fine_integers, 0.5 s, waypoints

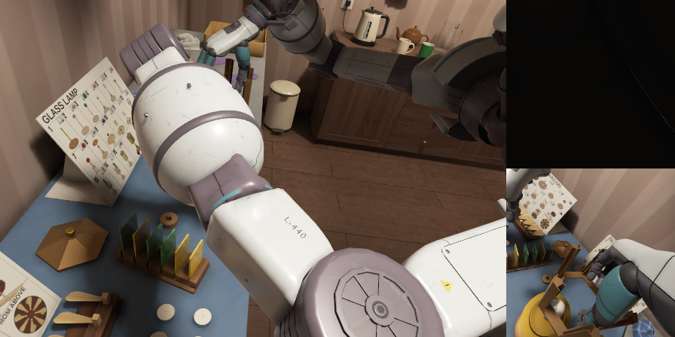R 690 -208 1109, 2 0 -100, 92 40 1, 54, tips 20 17 153, 30 95 154, 6 88 154. L 659 52 1051, 2 3 -100, 85 53 3, 45, tips 22 -26 153, 33 -90 155, 9 -91 155. Base. Camera 618 588 1481, -4 -79 -61, -99 -6 14
68958,-20817,110861,17193,26118,86,5399,2008,1702,15320,2992,9489,15435,578,8792,15428,65878,5152,105099,15207,27453,497,4455,2176,-2559,15348,3340,-9047,15483,926,-9061,15475,0,0,0

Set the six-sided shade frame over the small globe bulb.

66245,-19412,109239,16723,26651,128,7799,1738,-15,15160,3077,10636,15363,552,8821,15431,65878,5156,105116,15206,27449,511,4442,2166,-2536,15348,3341,-9080,15485,854,-9092,15474,3,-9,1
